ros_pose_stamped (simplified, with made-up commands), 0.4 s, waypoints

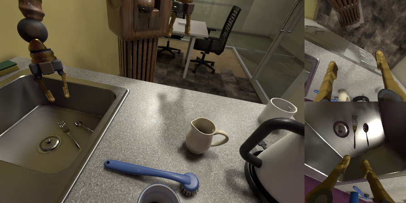R 433 -542 955, 33 1 -94, 0 100 1, 30. L 404 2 1119, 0 0 -100, 0 100 0, 100. Camera 952 -508 1309, -62 46 -64, 53 84 8
right_pose: {position: {x: 0.4328, y: -0.5419, z: 0.9552}, orientation: {x: 0.001, y: 0.986, z: 0.007, w: 0.167}}
right_gripper: {position: 0.0300}
left_pose: {position: {x: 0.4041, y: 0.0016, z: 1.1192}, orientation: {x: 0.000, y: -1.000, z: -0.001, w: 0.002}}
left_gripper: {position: 0.1000}

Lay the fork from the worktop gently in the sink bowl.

right_pose: {position: {x: 0.4262, y: -0.5390, z: 1.0049}, orientation: {x: 0.036, y: 0.991, z: -0.005, w: 0.125}}
left_pose: {position: {x: 0.4042, y: 0.0011, z: 1.1189}, orientation: {x: 0.000, y: -1.000, z: -0.001, w: 0.001}}
